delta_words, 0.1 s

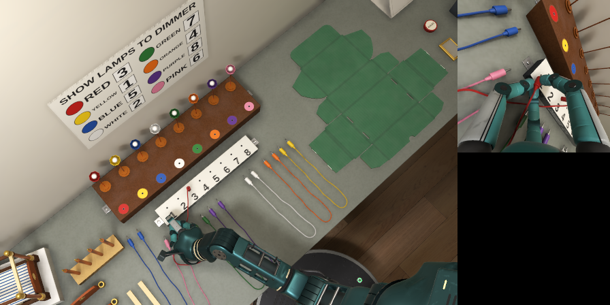R -165 1396 212, -51 64 57, 44 -38 81, 6, tips 0 -7 152, 18 10 152, -5 3 152. Base. Camera 2211, 0 96 30, 100 0 0

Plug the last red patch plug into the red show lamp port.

R up 12 away 1 tipaway 0 close 6t500514492i481489490m517490488 B500500500
